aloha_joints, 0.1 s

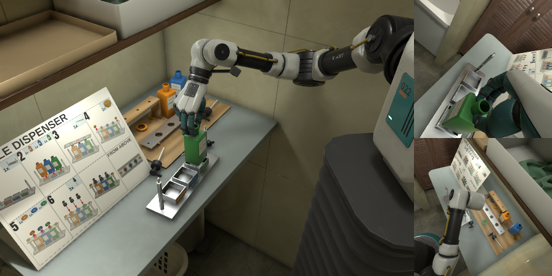R joints 10 51 107 80 -82 -39, 430 -352 163, -1 2 -100, 55 83 1, 16, tips 15 33 124, 23 66 125, 6 62 125, -10 43 56, -22 42 51. Torso joints 449. Base. Camera 467 482 808, -7 -77 -63, -100 9 0
[0.180, 0.897, 1.864, 1.398, -1.438, -0.687, 0.17, 0.015, 0.033, 0.124, 0.023, 0.066, 0.125, 0.006, 0.062, 0.125, -0.010, 0.043, 0.056, -0.022, 0.042, 0.051, 0.449, 0.000, 0.000, 0.000]

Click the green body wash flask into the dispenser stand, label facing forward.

[0.172, 0.897, 1.865, 1.394, -1.427, -0.691, 0.01, 0.015, 0.043, 0.121, 0.023, 0.061, 0.124, 0.006, 0.056, 0.122, -0.011, 0.043, 0.056, -0.021, 0.041, 0.052, 0.449, 0.000, 0.000, 0.000]
